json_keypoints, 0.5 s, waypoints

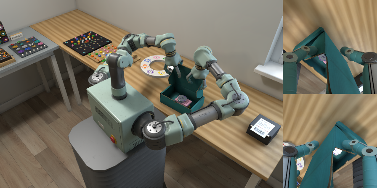R 519 -42 190, 25 18 -95, -93 -21 -29, 56, tips 0 -35 146, 32 20 147, -31 15 146. L 494 103 191, 30 -8 -95, 95 11 29, 56, tips 0 35 147, 33 -21 147, -31 -15 146. Base. Camera -368 -667 1032, 46 59 -66, 78 -63 -3
{"right": {"points": [488.9, -64.0, 303.8, 554.7, -34.0, 200.7, 483.6, -50.2, 178.8], "thumb": [0.0, -35.2, 146.3], "index": [32.5, 20.1, 146.8], "middle": [-31.2, 15.5, 146.5]}, "left": {"points": [458.5, 112.6, 304.6, 530.5, 106.8, 201.5, 458.1, 98.4, 179.6], "thumb": [0.0, 34.6, 146.7], "index": [32.9, -20.8, 146.7], "middle": [-31.0, -15.5, 146.5]}, "base": [0.0, 0.0, 0.000]}

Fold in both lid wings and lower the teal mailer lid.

{"right": {"points": [432.0, -110.2, 255.8, 489.1, -36.9, 171.8, 435.8, -70.7, 137.0], "thumb": [0.0, -35.6, 146.3], "index": [25.0, 19.7, 145.7], "middle": [-30.6, 17.7, 146.5]}, "left": {"points": [389.8, 137.1, 256.2, 467.9, 87.2, 172.2, 407.4, 100.8, 137.8], "thumb": [0.0, 34.9, 146.8], "index": [24.3, -18.2, 146.4], "middle": [-31.0, -17.4, 146.4]}, "base": [0.1, 0.0, 0.000]}
